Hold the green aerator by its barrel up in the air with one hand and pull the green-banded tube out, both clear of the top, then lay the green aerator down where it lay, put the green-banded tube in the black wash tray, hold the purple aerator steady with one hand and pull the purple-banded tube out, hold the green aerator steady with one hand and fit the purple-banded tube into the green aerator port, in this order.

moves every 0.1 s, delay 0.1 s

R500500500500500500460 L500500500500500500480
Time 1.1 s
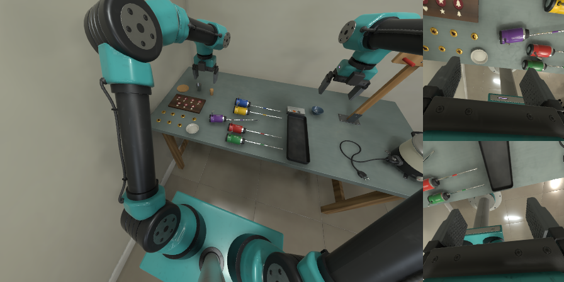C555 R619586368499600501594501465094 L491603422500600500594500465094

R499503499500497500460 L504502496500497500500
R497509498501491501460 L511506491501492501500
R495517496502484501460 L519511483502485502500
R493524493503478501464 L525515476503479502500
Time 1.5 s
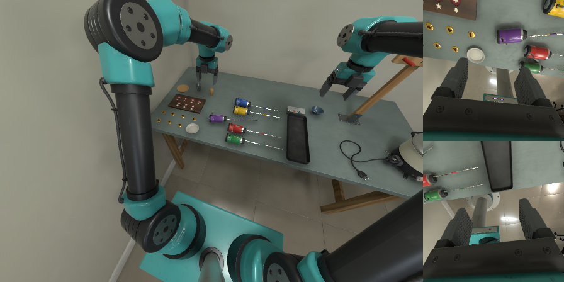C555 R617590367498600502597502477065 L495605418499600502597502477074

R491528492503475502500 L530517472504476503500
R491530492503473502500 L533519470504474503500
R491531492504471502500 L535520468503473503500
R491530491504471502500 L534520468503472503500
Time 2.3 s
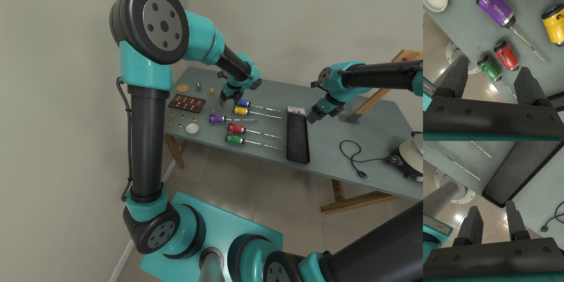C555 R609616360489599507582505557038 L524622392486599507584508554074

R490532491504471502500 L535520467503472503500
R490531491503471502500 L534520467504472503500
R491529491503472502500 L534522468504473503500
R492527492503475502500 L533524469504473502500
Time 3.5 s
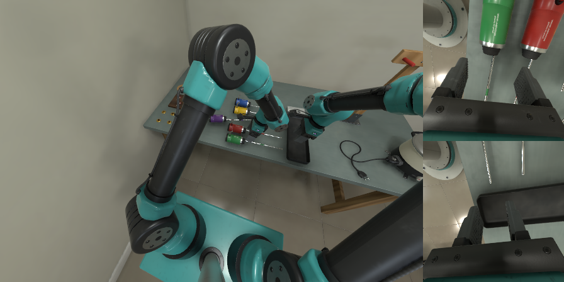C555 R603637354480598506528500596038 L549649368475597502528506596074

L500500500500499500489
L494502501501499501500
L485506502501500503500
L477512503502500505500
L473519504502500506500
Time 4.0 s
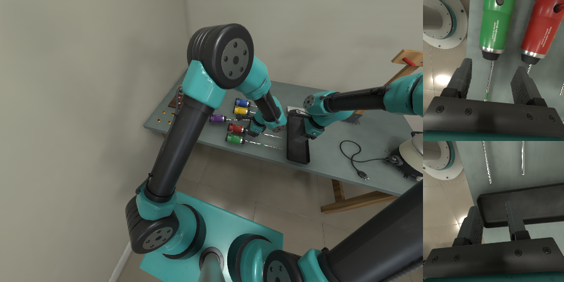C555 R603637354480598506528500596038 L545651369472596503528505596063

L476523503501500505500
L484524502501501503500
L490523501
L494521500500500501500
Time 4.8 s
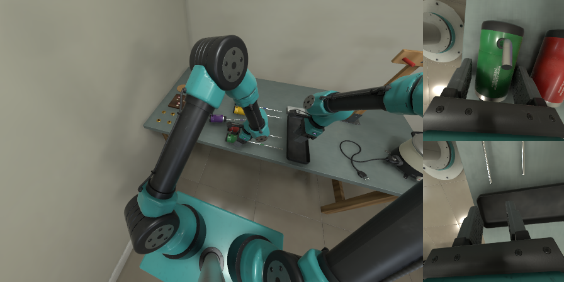C555 R603637354480598506528500596038 L535666370466594504527505596063

hold
hold
hold
hold
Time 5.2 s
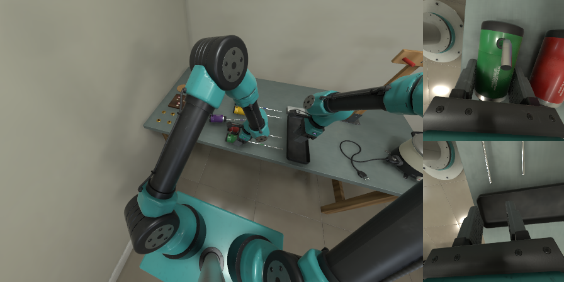C555 R603637354480598506528500596038 L535666370466594504527505596049

R493500501 L500494500
R484501503500500499500 L500484500
R478501504500499498500 L500473501
R478501504 L501465501
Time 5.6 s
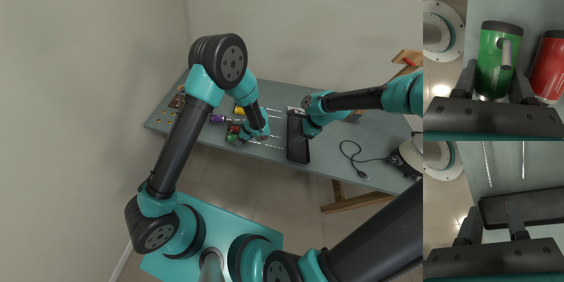C555 R598637354481598505528500596038 L535662370466594505527505596049

R484500503 L501467500
L500474500
L500485500
L500493500
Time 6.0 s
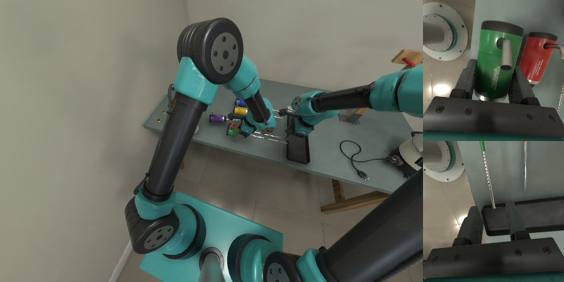C555 R593637355482598505527500596038 L535649370466594505528505596049

hold
hold
R500501500500500499482
R499511499499500498500
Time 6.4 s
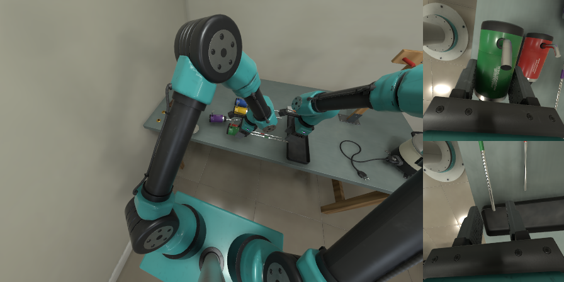C555 R593637355482598505527500596038 L535648370466594504527506596049

R497521499499501496500
R497525499499501495500
R497522499499501496500
R499513500
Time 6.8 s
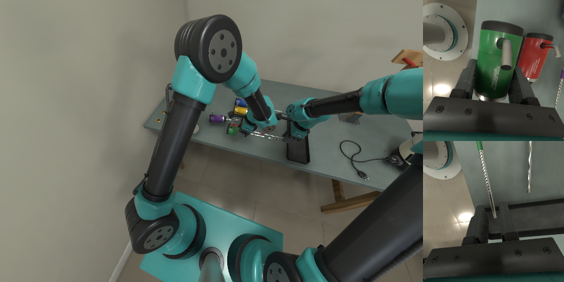C555 R592646355487599504528500596020 L535648370466594504527506596049

R500505500500500499500
hold
R500500500500500500480
hold
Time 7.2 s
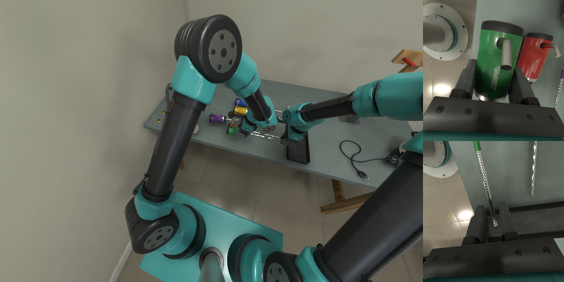C555 R592648355488599504529500596020 L535648370466594504527506596049

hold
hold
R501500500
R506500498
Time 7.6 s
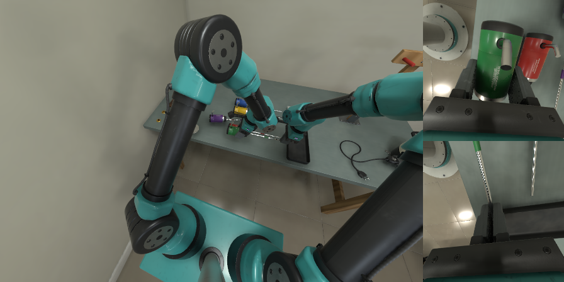C555 R592648355488599503529500596005 L535648370466594504527505596049

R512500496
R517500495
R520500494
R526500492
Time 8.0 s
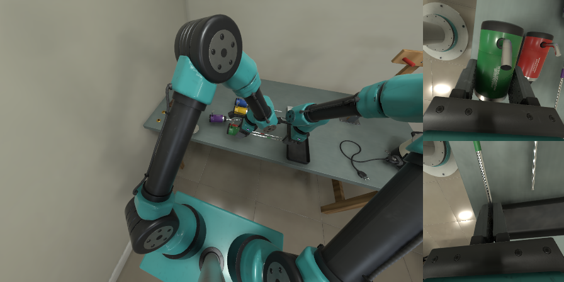C555 R597648353488599504529500596005 L535648370466594504527505596048

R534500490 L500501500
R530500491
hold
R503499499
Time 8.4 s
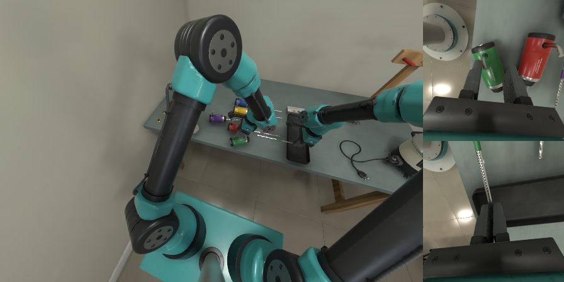C555 R609648350488599504529500596005 L535648370466594504527506596035

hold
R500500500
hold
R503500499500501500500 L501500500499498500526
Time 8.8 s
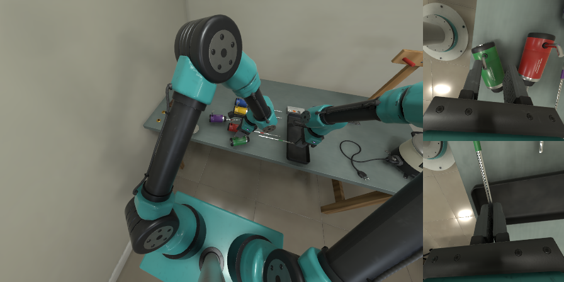C555 R609648350488599504529500596005 L535648370466594504527506596035

R511500497500504500500 L504501501498492500500
R515500497500509500500 L507503502496486500500
R513501499500517500500 L510504503494480500500
R509502500500524500500 L512506502493477501500
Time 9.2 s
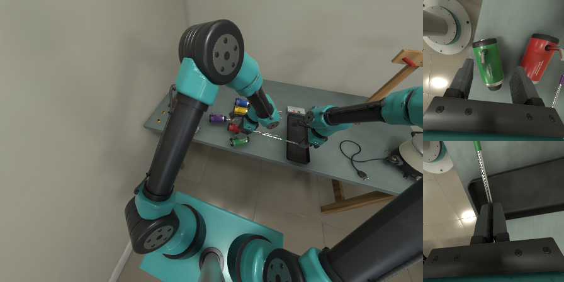C555 R614648349489599505542500591005 L538649371466594492508511599061

R506502501500526500500 L512510501493476501500
R504502502500527499500 L509517499494480500500
R504502502500528499500 L502527496496488500500
R503502502500527500500 L497531493498495500500
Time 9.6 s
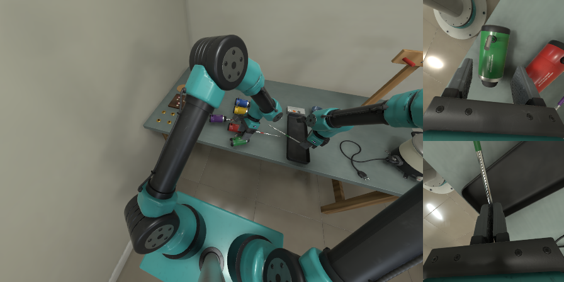C555 R616649349493599509575500566005 L541657370470592475480520596061

R503502502500528500500 L496527493
R503501502500528500500 L497518495500500500474
R503501502500528500500 L499508498
R502502502500529500500 L500502500
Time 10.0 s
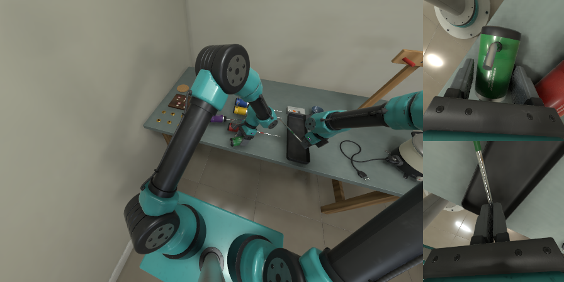C555 R617650350496599511595500530005 L540665368470592474479520596050

R502502502500529500500
R502502502500527500500
R502502502500525499500
R501502502500522499500 L500497500
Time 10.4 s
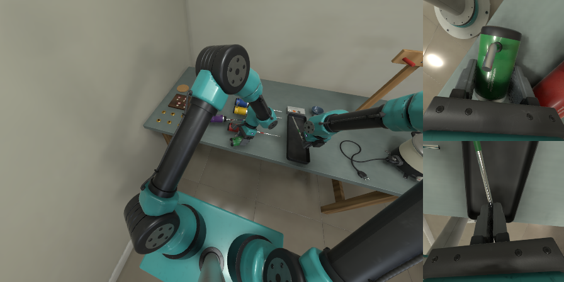C555 R618651351501599511599500489005 L540665368470592474479520596049

R501501501500518500500 L499488500500501500500
R501500501500513500500 L498480501500505500500
R501500500500506500500 L495478502500511500500
R500500500 L493481502500515500500
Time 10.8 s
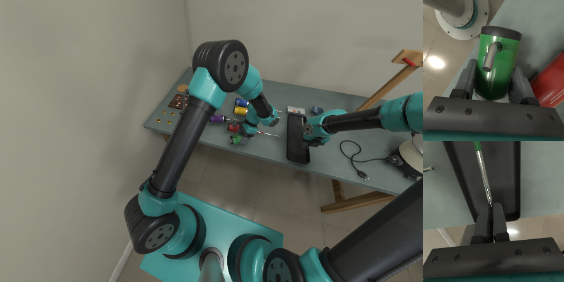C555 R619651352503599510595500470005 L539659368468592477487520597049

L492485502500517500500
L492489502500518500500
L492491503500518500500
L493492503500516500500
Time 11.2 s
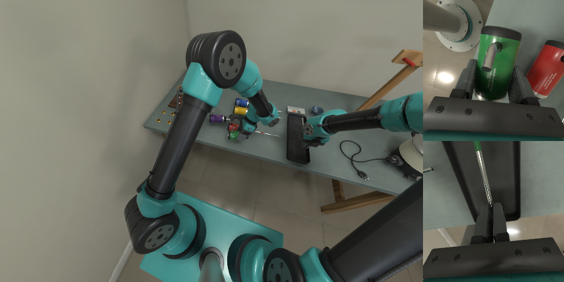C555 R619651352503599510595500470005 L536653369464592486513520597049

L495494502500513500500
L496496501500509500500
L498498501
L500499501500501501500
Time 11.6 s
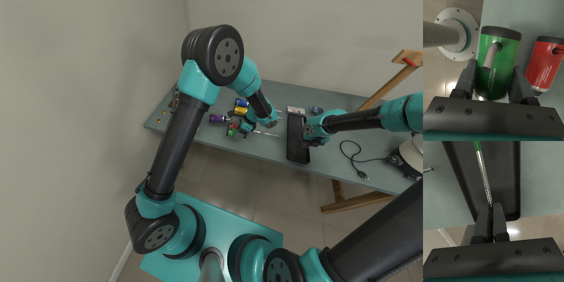C555 R619651352503599510595500470005 L534651370462592491527520594049

hold
hold
L500511500
L500522499
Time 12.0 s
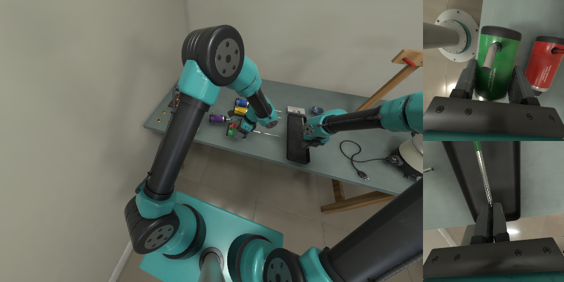C555 R619651352503599510595500470005 L534653370462592491527520594049

L499526499
L500524500
L500519500
L500512500
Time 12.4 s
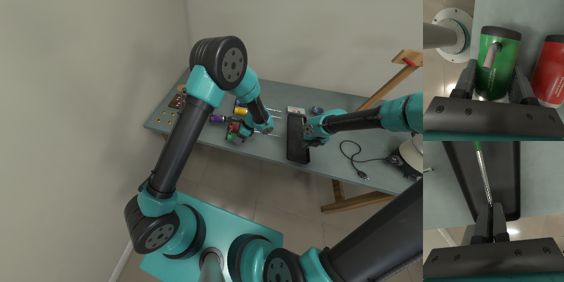C555 R619651351503599510595500470005 L534664370461592491526520594049

L500505500
L500502500500500499514
hold
hold
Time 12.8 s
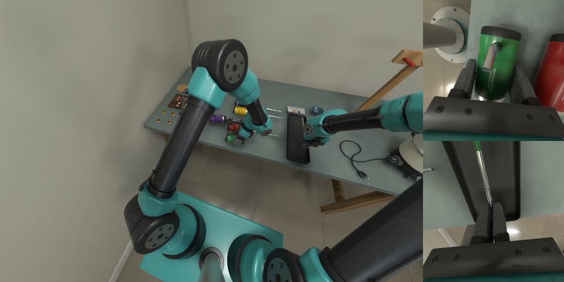C555 R619651352503599510595500470005 L534665370462592491527520594061

hold
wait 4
L501498500
L503489501
L506478503
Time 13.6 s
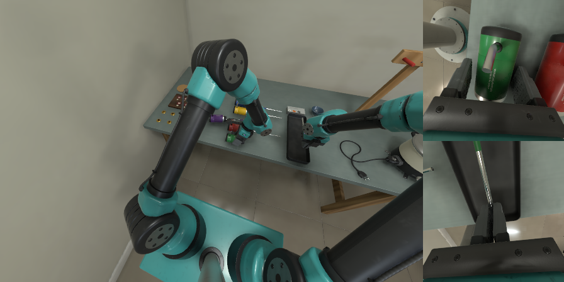C555 R619651351503599510595500470005 L534664370462592491527520594063

L510465505
L513455508
L510454516501498500500
L504459525503496499500
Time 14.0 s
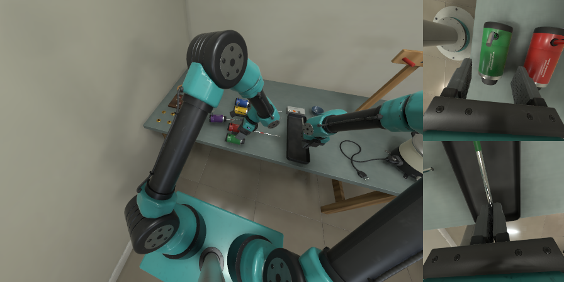C555 R619651352503599510595500470005 L538648373462592491526520594063

L493476537505494497500
L483492547506492495500
L478502552507490495500
L478504551507490495500
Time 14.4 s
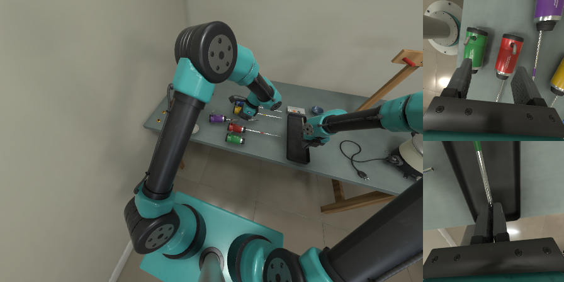C555 R619651352503599510595500470005 L534639390468595494517512598063

L479508548507491495500
L481511543507492495511
L487516529505495497500
L494519514502498499500
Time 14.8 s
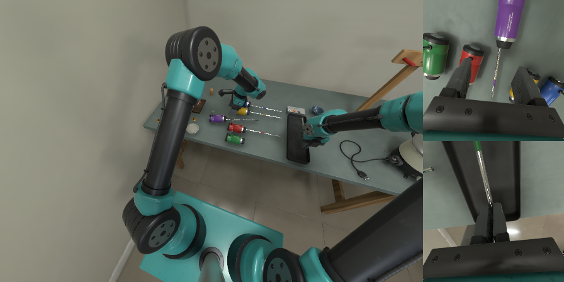C555 R619651351503599510595500470005 L526643409475597500505501600073

L498513505
hold
L500500499
hold
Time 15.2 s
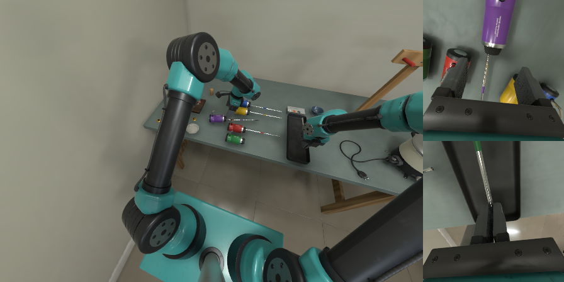C555 R619651351503599510595500470005 L525647411475597500504501600074

hold
hold
R499510500 L491506500500499502489
R499520500 L481512500500499504500
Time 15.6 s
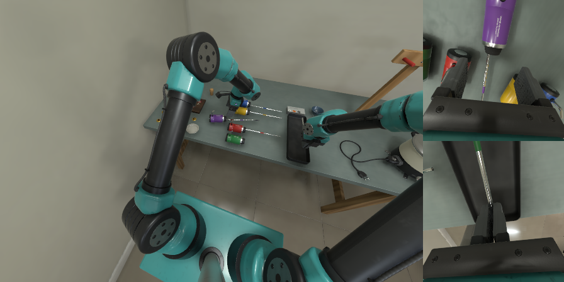C555 R618652352503599510595500470005 L523648411474597500503501600072

R499527501500501500500 L475520501500500506500
R499529501 L474524500501500506500
R500526500 L479527500501500505500
R500519500 L486526500
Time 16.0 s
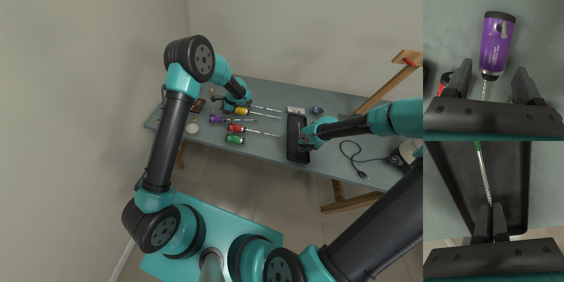C555 R618664352503599510595500469005 L513657411467594501503500600063

R500513500 L493524499500500501500
R500509500 L496519500
R500505500 L498511500
R499502500500500500517 L499504500
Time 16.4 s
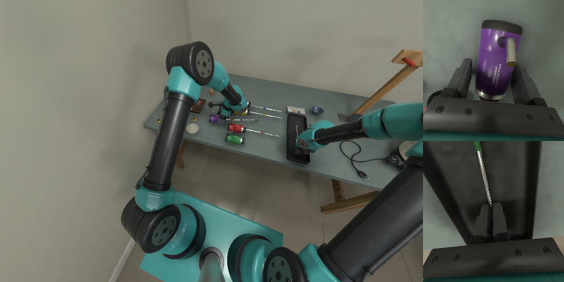C555 R618668352503599510595500469005 L511666411466594501503500600063

hold
hold
hold
R500498500 L500499500500500500472
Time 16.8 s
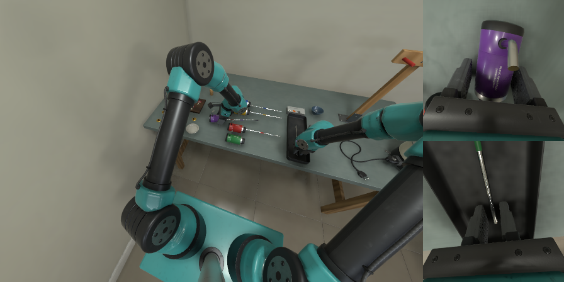C555 R618668352503599510595500469022 L511666411466594501503500600063

R501488500
R500476500 L500500500
R497462503500497500500
R492456509501492501516
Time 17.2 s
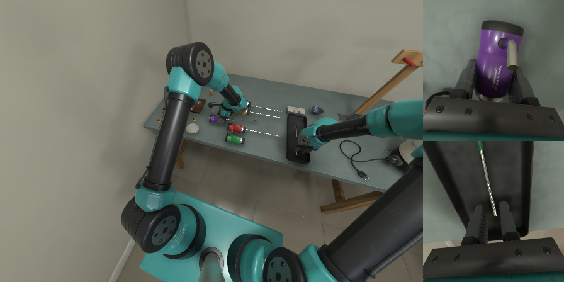C555 R618659352503599510596500471022 L511666411466594501503500600049

R483466519501483501500
R476481527502475502500
R472494531502471502500
R472499531502471502500
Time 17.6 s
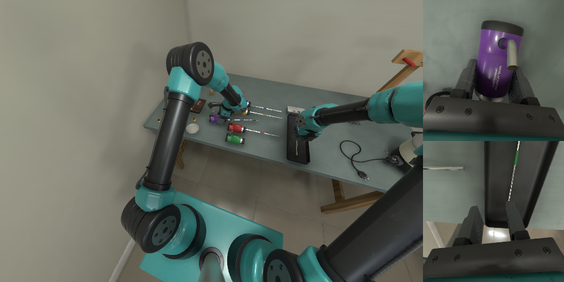C555 R608649363497599513600503504038 L511666411466594501503500600049

R471501532502471502500
R472501531503471502500
R472501531503471502500
R472501531502470502500
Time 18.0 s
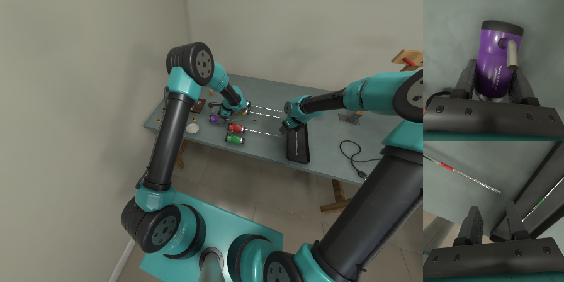C555 R596649376488598514589504546038 L511666411466594501503500600049

R472501531502470502500
R472501531503471502500
R472501530503471502500
R472501530502471502500
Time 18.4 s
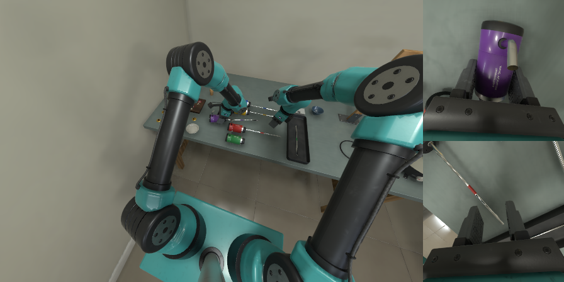C555 R584649390480597510560504580038 L511666411466594501503500600049

R473501530502471502500
R473502529503471503500
R473503528503472503500
R476505526502475502500
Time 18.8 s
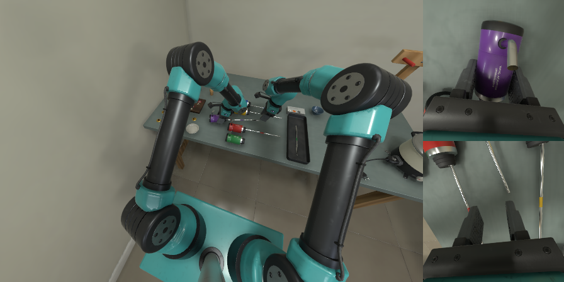C555 R572650402474596504521502598038 L511666411466594501503500600049

R483511519502482501500
R491515511501490501500
R496511505501496500500
hold
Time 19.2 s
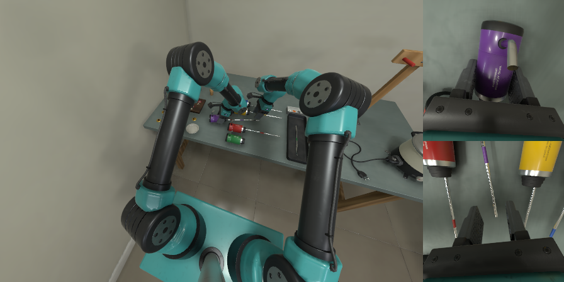C555 R567655408472596500503500600038 L511666411466594501503500600049

R500500500500500500500
hold
hold
R498507499500500501482
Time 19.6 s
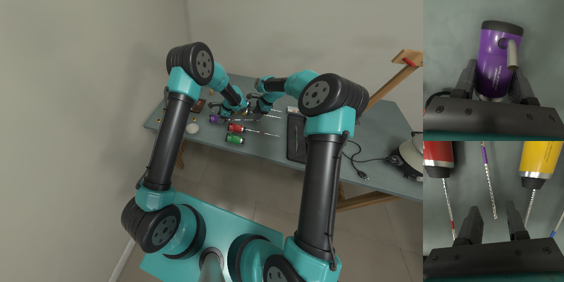C555 R567655408472596500503500600038 L511666411466594501503500600049

R496515499
R495521499500501502500
R495521499
R495519499500501501500
